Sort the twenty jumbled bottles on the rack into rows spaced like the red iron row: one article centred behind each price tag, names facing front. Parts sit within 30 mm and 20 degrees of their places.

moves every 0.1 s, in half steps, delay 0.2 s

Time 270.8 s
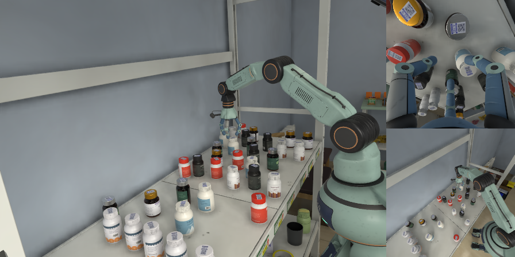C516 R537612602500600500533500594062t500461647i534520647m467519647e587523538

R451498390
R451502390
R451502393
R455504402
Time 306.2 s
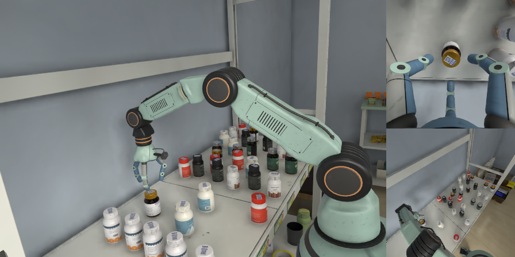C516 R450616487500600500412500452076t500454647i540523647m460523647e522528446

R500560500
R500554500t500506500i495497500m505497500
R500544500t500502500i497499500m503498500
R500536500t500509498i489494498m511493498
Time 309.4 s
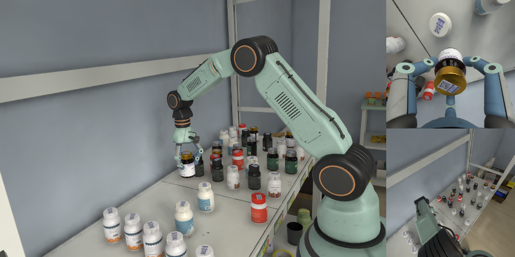C516 R493604503499600500400499502052t500465646i530517646m471516646e549504446

R594500531499524498500
R573498526500516497500
R553498519500510497500
R533500511
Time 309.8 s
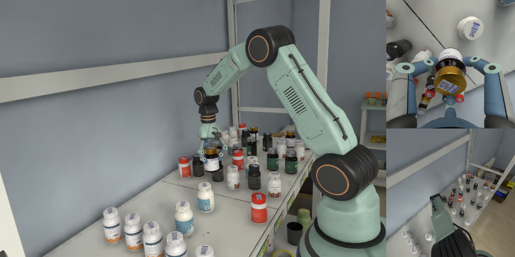C516 R515604511499600499402499522052t500465646i530517646m471516646e557501447

R516500506500502500500
R506500501m512492496
R500500500502500499500
hold
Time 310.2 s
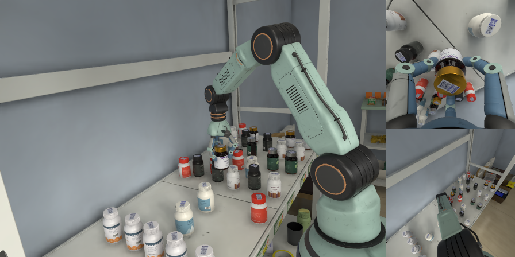C516 R521604513500600500403500526052t500465646i530517646m471516646e559500447

hold
hold
B499499500
B498496500
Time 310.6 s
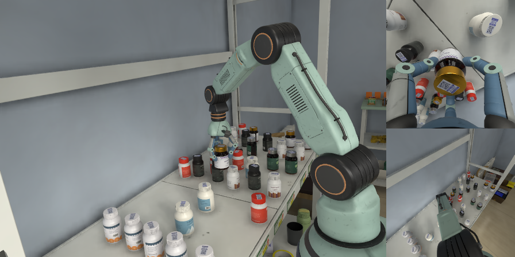C516 R521604513500600500403500526052t500465646i530517646m471516646e559500447

B497494500
B496492500
B495490500
B493487500
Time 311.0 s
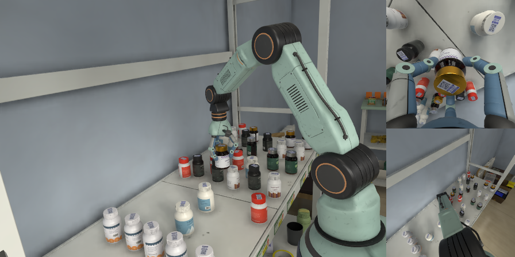C516 R522604516500600500403500526052t500465646i530517646m471516646e560500449

B492485500
B491483500
B490481500
B489479500
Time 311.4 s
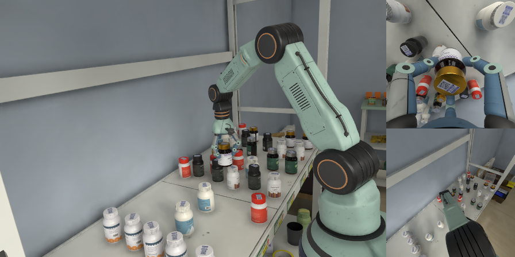C516 R527604523500600500403500526052t500465646i530517646m471516646e564500456

B488477500
B487476500
B486474500
B486472500
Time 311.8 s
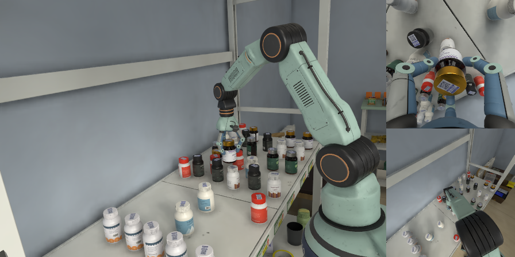C516 R532604531500600500403500526052t500465646i530517646m471516646e570500465

B485470500
R501500502 B483468500
B483467500
B482466500
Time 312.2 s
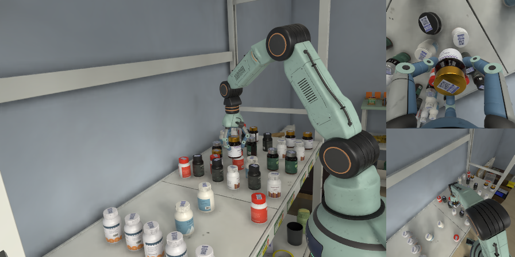C516 R540604544500600500403500526052t500465646i530517646m471516646e578500478

B481465500
B481464500
Ri487490495 B481463500
B481462501
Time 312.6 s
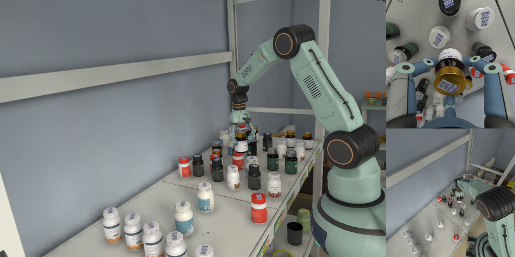C516 R550604559500600500403500526052t500465646i530517646m471516646e588500492

B480462501
B479461500
B479461500
B479460500
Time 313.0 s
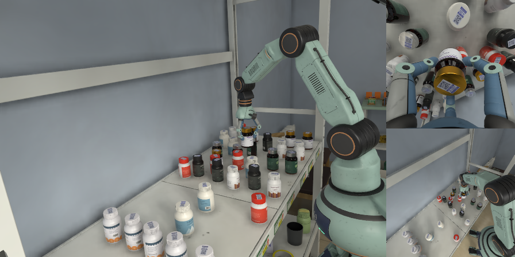C516 R560604575500600500403500525052t500465646i530516646m471516646e598500509

B480461500
B480460500
B479461500
B479461500
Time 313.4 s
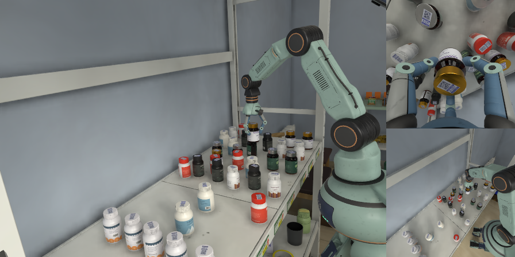C516 R571604592500600500403500525052t500465646i530516646m471516646e608500525

B480461500
B480462500
B480463500
B481463500
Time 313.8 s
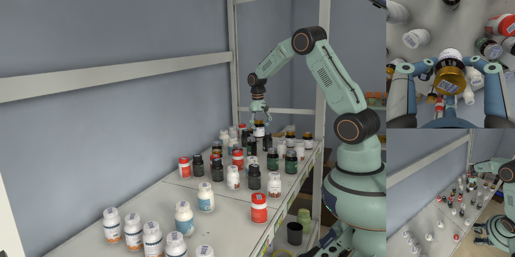C516 R581604608500600500403500525052t500465646i530516646m471516646e619500542

B482465500
B482466500
B482467500
B483468500
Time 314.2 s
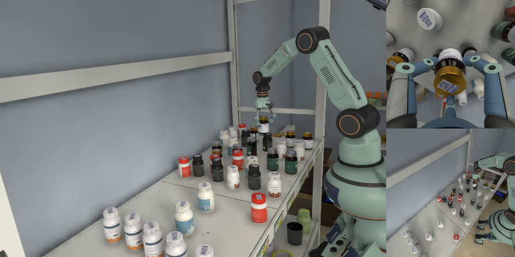C516 R591604623500600500403500525052t500465646i530516646m471516646e628500557

B484469500
B485471500
B486473500
B487474500
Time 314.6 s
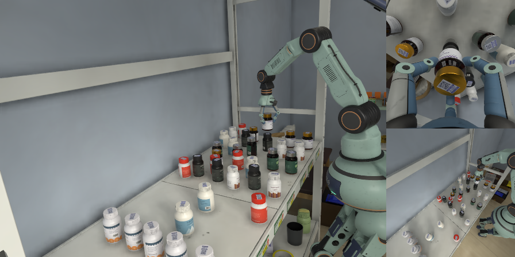C516 R599604636500600500403500525052t500465646i530516646m471516646e637500570

B488476500
B488478500
B489481500
B491483500
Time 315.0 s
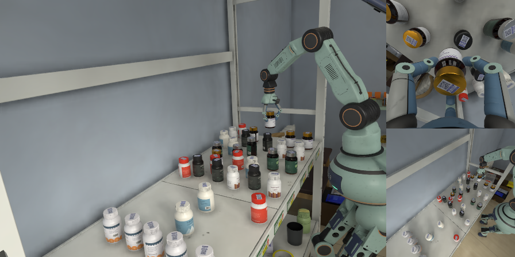C516 R606604647500600500403500525052t500465646i530516646m471516646e643500580

B492484500
B493486501
B494489501
B496492500
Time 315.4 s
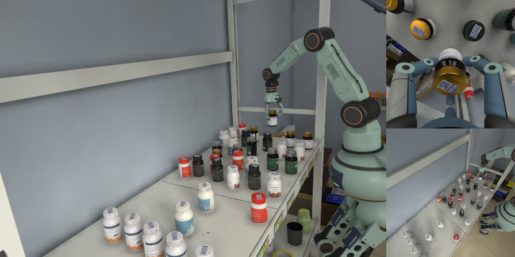C516 R609604653500600500403500525052t500465646i530516646m471516646e647500587

B497494499
Ri486491495m511492496 B498496500
hold
hold
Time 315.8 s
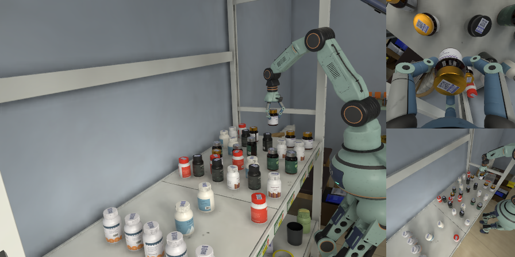C516 R611604656500600500403500525052t500465646i530516646m471516646e649500590

hold
R504514499
R508532501
R507554500
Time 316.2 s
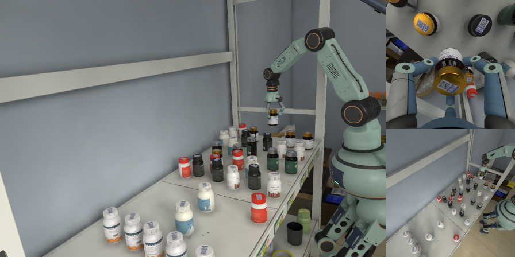C516 R611605655500600500403500525052t500465646i530517646m471516646e649500590

R504572499
R502582499
R500582500
R500570500
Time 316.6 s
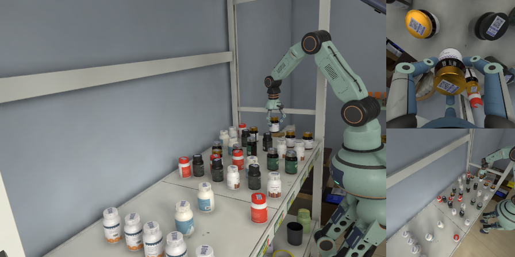C516 R613620656500600500403500525052t500465646i530517646m471516646e646505596

R500556500
R499540498
R499528498
R500516500
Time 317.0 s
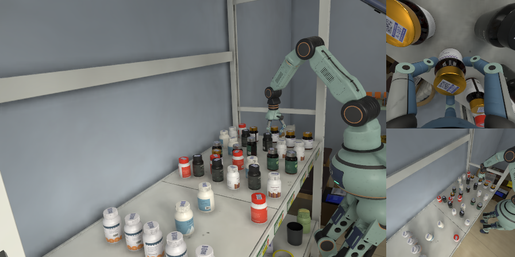C516 R613633656500600500403500525052t500465646i530517646m471516646e642510601

R503510500
hold
R500500500
hold
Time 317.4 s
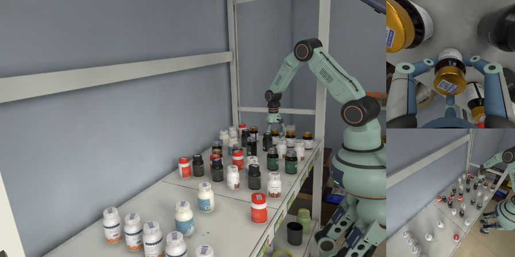C516 R613636656500600500403500525052t500465646i530517646m471516646e641511602

hold
R500502500t500509498i490492496m509494497
R500504500t500503499i496497499m503498499
Rt500499500i501501500m499501500
R500502500t500497500i503502500m497502500
R500492500t500495500i504502500m496502500
R500476500t500489500i510506500m489506500
R500454500500502500500t500492500i508505500m492505500
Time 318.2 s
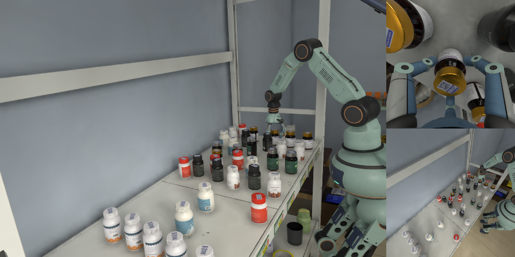C516 R613636656500600500403500525059t500461646i532518646m468518646e641511602

R497434502t500496500
R482416516500508500500i502501500
R466412532500514500500t500505501i496498501m504498501
R443430551500516500500
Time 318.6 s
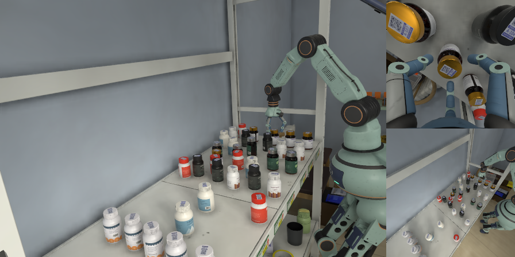C516 R611622657500600500404500528076t500454646i540523646m461522646e644506597

R424460566500518500500t500505500
R422486570500516500500i496498499m504498499
R430502564500514500500t500509498i489494497m511494497
R446510548500510500500t500501500i499499500m501500500
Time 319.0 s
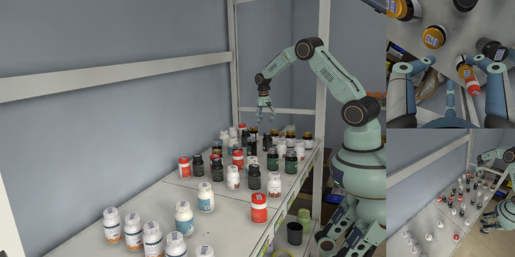C516 R596611670500600500408500540066t500459646i536521647m465520647e639513603

R461514535501506502500m498502501
R478512521t500496501
R491510509
R497504502i501501500
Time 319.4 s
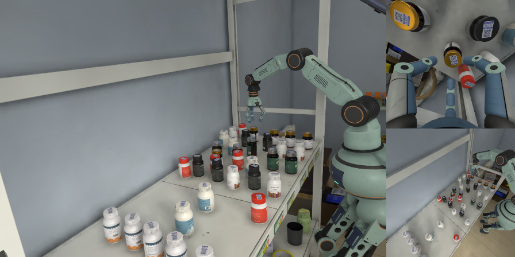C516 R587614677501600500411501545062t500461646i534519647m467520647e634523610

hold
hold
hold
R500512503
R499524506
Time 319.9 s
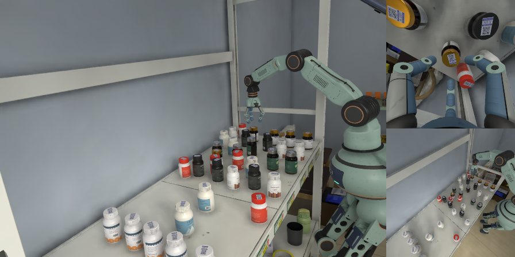C516 R586614678500600500411500545064t500460647i535520647m466520647e633523610

R501536504
R500542503t500506500i495497500m505497500
R500540500t500502500i497498500m502498500
R500532500t500508498i489494497m511493497
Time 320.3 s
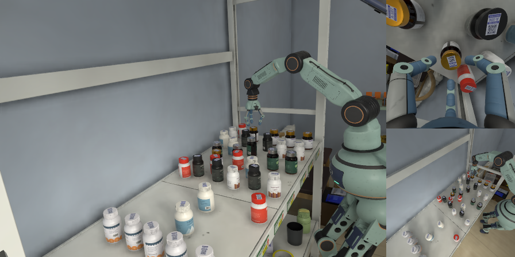C516 R586621679500600500411500545062t500461647i534520647m466520647e632526612

R500520500t500505500i495497500m505497500
R500514500
R500508500t500503501i502501501m502499501
Rt500501500i499499500m501499500
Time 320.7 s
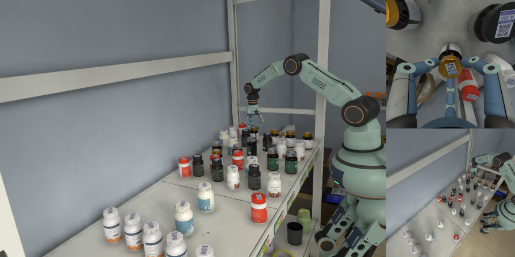C516 R586626679500600500411500545047t500468646i527516646m473515646e631528613

Rt500508497i489493496m511494496
R500498500t500515494i479488491m519489491
R500482500t500519492i476486488m523487488
R500466500t500518493i477487489
R500458500
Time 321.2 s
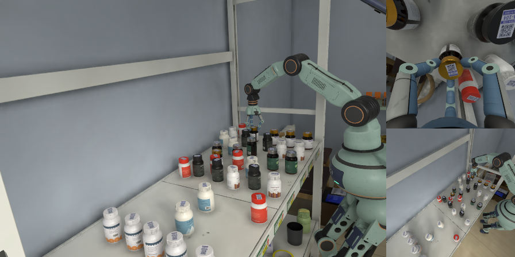C516 R586626679500600500411500545042t500470646i526515646m476514646e631528613

R500460500m521488490
R500474500
hold
hold
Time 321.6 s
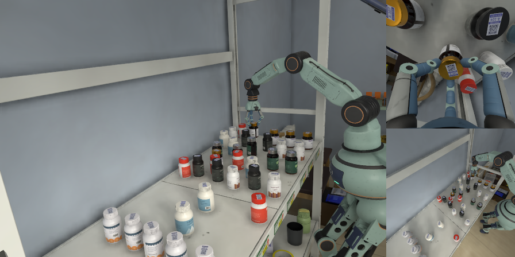C516 R586618679500600501411500545042t500471646i526515646m476514645e633525611

hold
R502500496500512500500
R505500494500526500500
R507500490500540500500
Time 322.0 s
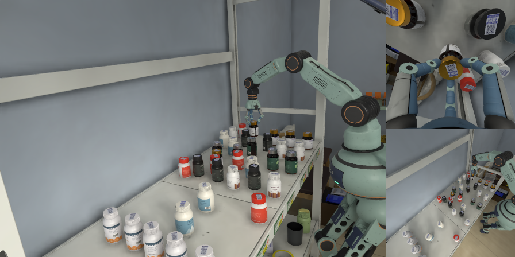C516 R587618678500600500412500548042t500471646i526515646m476513645e633525611

R509498489500552500500
R510500486500562500500
R510500486500570500500
R508498487500574500500
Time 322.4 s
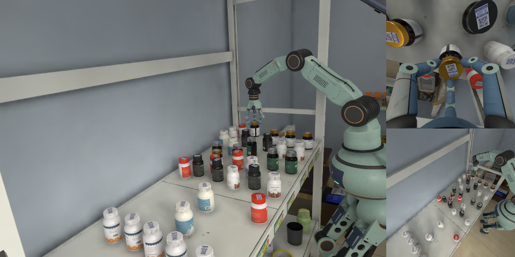C516 R589618676500600500436500577042t500471646i526515646m476513645e634522609

R509500489500574500500
R509500489500574500500
R509500489500574500500
R509500489500574500500
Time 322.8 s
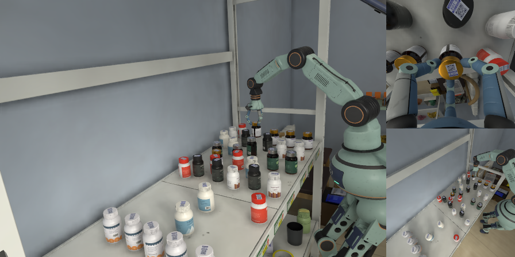C516 R591618673500600500495500600042t500471646i526515646m476513645e635520608

R509504489500574500500
R507506490500576500500
R507506490500576500500
R507508490500574500500
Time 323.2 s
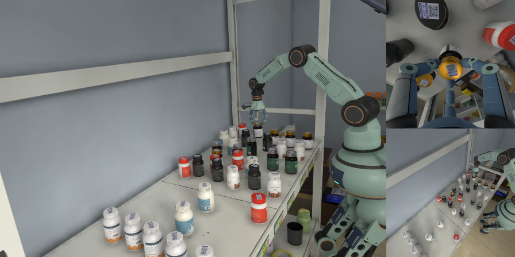C516 R592619671500600500544500590042t500471646i526515646m476513645e636518606

R506510491500572500500i477486489
R505512494500568500500
R504514495500560500500
R502514496500550500500
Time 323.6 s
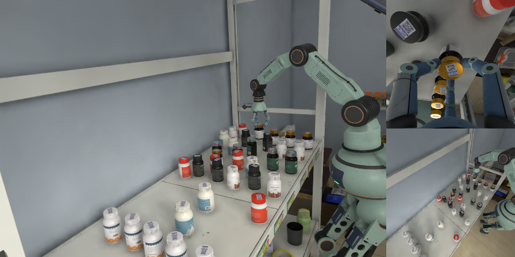C516 R594621669500600500584500554042t500471646i526515646m476513645e636517606

R500514497502538499500
R502518499500522500500
R500520500500510500500
R500516500
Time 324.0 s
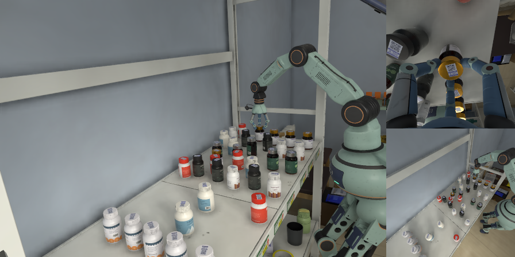C516 R594625668500600500596500527042t500471646i526515646m476513645e636518606

R500510500
hold
hold
hold
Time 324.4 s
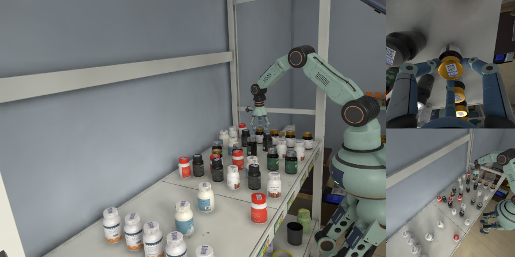C516 R594627668500600500597500526042t500471646i526515646m476514645e635519607

R500502500t500509497i488492495m511494496
R500504500t500499500i499500500m501500500
Rt500498500i502501500m498501500
Rt500496500i503502500m497502500
R500492500t500492500i507504500m492505500
R498478501500498500500t500491500i508504500m490506500
R494462502500486500500t500494501i505503501m493504501
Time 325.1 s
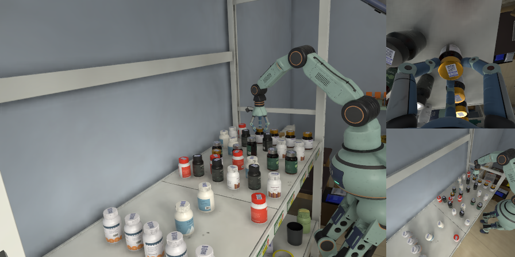C516 R594627668500600500597500526048t500467646i528517646m473515646e635519607

R486452505500472500500t500498501
R471458511501452502500
R457470516501436502500
R454482518503432500500t500505499i493496498m507496499
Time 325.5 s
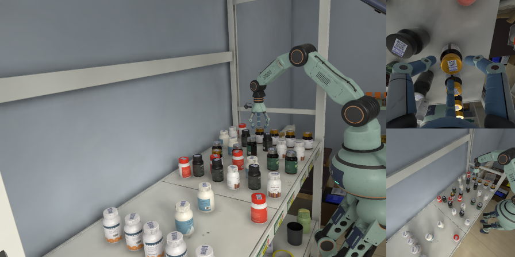C516 R592619669500600501591500541064t500460647i534520647m465520647e636517605

R455488520504430502500t500501500i499499500m501500500
R457494518504430502500t500507499i492495498m508496498
R457496516504430502500t500499500i502501500m499501500
R459498515506430501500i502501500
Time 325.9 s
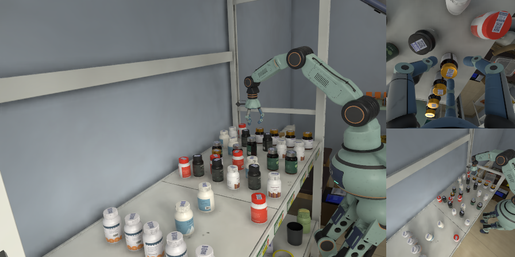C516 R582615673498600502558499581058t500463646i531518646m468518646e632522607

R460498516506430501500i504502501
R460500516504430499500
R457502516504430499500
R456500517507430500500
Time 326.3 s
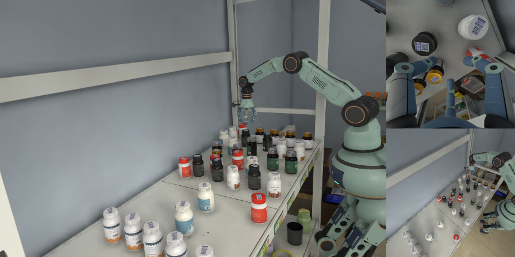C516 R573614676496600504508496600059t500462646i532519646m468519646e627528610

R454500518507432500500
R454500518506436498500
R457502518506444498500
R462502515504454499500
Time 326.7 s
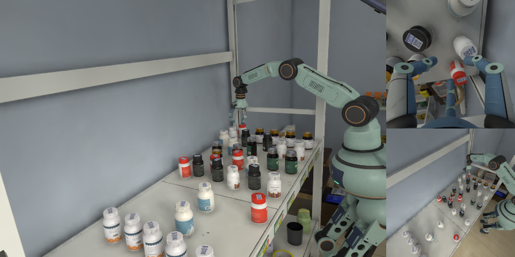C516 R563614680494600506457492590060t500462646i533519647m468519646e622538613

R469500512503468500500
R480500509503480500500
R489500505503490500500
hold
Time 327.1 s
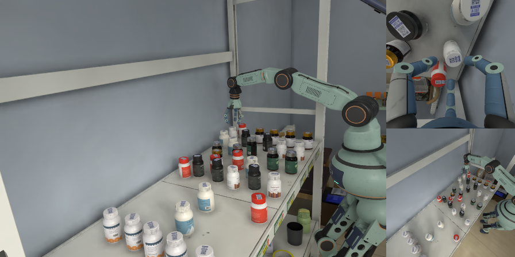C516 R555614683493599507432490572060t500462646i533519647m468519646e619548616

R498500501500500500500
R500500500
hold
hold
